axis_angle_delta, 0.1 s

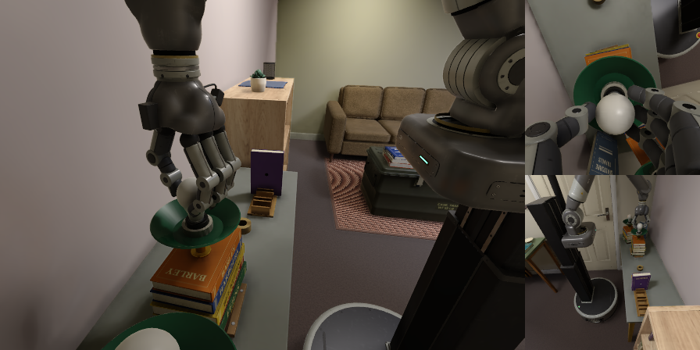R 555 197 293, 0 1 -100, -95 30 0, 49, tips 0 -34 175, 30 29 177, 0 38 179, -30 30 177. Base. Camera 385 532 510, 13 -88 -46, -99 -16 2

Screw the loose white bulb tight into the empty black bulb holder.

position: 0.0 -0.1 0.1; rotation: 0.00 0.00 -1.00 5.5; gripper: 3.3; thumb: 0.0 2.1 -0.7; index: 0.0 -0.8 -0.3; middle: 0.0 -1.9 -0.5; ring: 0.0 -0.8 -0.2
base: 0.0 0.0 0.0
